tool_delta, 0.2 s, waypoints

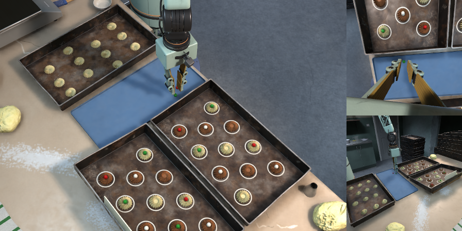R 20 1171 887, 0 100 -1, -89 0 -46, 23. Base. Camera 2111, 1 84 54, 100 -1 0

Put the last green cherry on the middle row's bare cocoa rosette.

R498501514500498500500 B500500500
